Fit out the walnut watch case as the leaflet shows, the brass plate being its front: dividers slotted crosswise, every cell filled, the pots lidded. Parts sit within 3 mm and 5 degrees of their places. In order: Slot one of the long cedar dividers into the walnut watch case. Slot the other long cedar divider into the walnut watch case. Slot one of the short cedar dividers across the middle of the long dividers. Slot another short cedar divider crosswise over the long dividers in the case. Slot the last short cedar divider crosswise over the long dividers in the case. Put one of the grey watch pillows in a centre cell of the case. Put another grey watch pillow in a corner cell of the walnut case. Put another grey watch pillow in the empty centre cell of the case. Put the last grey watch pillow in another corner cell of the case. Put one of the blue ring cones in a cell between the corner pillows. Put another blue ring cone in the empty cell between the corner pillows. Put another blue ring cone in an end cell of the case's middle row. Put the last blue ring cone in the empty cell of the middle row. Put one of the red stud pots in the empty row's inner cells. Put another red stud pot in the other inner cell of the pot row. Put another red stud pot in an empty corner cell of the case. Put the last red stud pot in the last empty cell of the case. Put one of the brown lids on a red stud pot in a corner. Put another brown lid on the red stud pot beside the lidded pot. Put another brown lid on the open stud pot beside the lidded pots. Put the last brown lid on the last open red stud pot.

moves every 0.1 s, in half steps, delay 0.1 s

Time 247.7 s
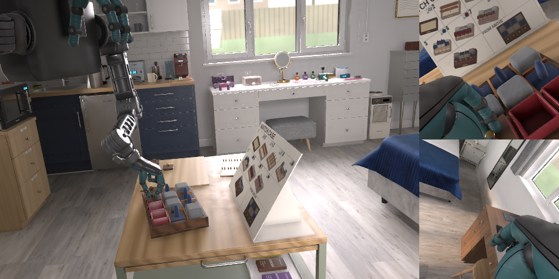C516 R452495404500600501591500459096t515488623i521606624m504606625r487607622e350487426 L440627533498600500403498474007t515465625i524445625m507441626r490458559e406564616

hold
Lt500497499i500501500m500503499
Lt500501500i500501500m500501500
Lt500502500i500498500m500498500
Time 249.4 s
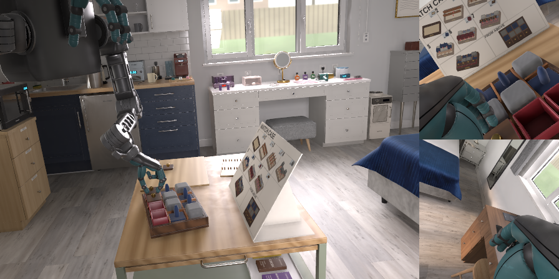C516 R452495404500600501591500459096t515488623i521606624m504606625r487607622e350487426 L440621533498600500403498475022t516472625i524434625m507434625r490460566e406564616

L497458583502504499500e507496585
L496484607502504499500e505488606
L498502617500504500500e501480620
L497510620500504500500e498472622
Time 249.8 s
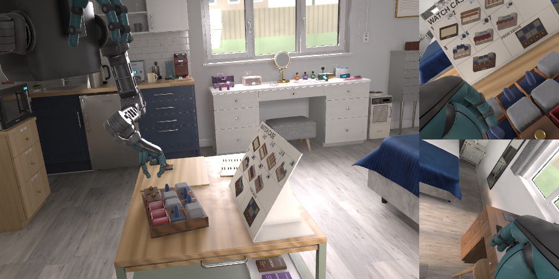C516 R452495404500600501591500459096t515488623i521606624m504606625r487607622e350487426 L440614550499600500403499477022t516471625i524434625m507434625r490460566e407563631

L497510620500504500500e500462621
L497508620501504502500e500450618
L498508622501504502500e503440614
L498508622e507430610
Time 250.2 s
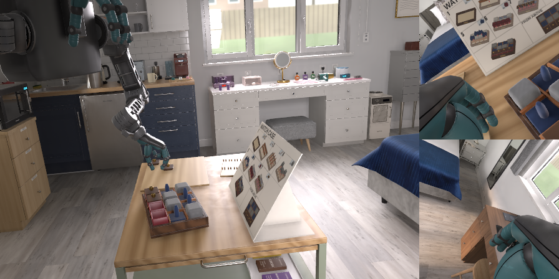C516 R452495404500600501591500459096t515488623i521606624m504606625r487607622e350487426 L440615574499600500402499480022t516471625i524434625m507434625r490460566e407555656

L497510620500502500500e512420605
L497508620500504500500e517410598
L496508623e521402589
L496508623502504499500e526396577
